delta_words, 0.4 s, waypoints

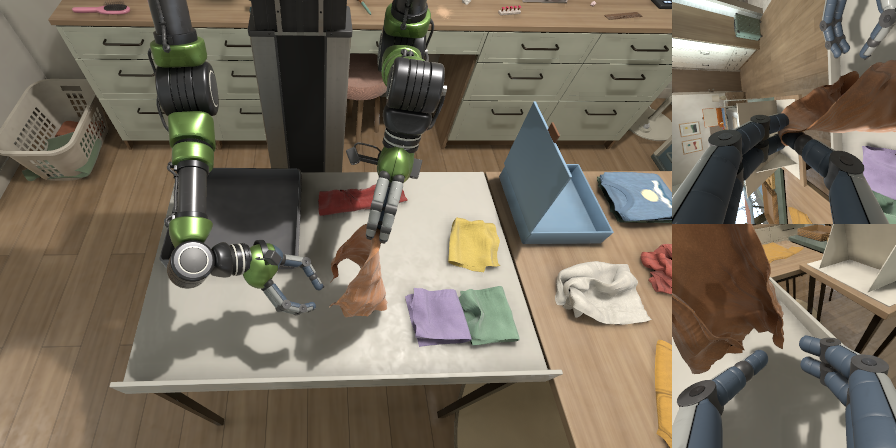R -26 712 303, 82 45 -34, -38 0 -93, 31, tips 0 -24 145, 12 23 147, -12 23 147. L 88 537 343, -23 52 -82, 15 86 50, 0, tips 0 5 145, 12 -4 146, -12 -4 147. Base. Camera 868, 3 83 55, 100 -3 0

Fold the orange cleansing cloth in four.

R right 5 down 1 near 6 ccw 2 open 1t500500500i500500500m500500500 L right 0t500485492i500512494m500513493 B500500500
